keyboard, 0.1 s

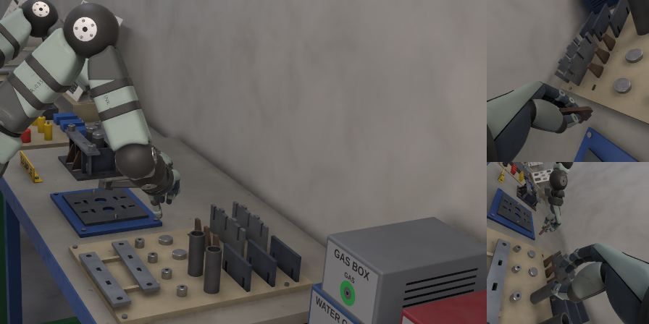R -121 601 1436, 7 94 34, 19 -35 92, 30, tips 13 18 105, 20 61 105, 5 60 105, -8 34 56. L -158 688 1739, 3 100 -5, -100 3 -7, 3, tips 13 -32 104, 20 -47 105, 5 -48 105, -8 -34 49. Base. Camera 1645, 2 33 94, 100 -7 0

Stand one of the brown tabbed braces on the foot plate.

L> a23 r1 w11 k1 e7 l1 x3
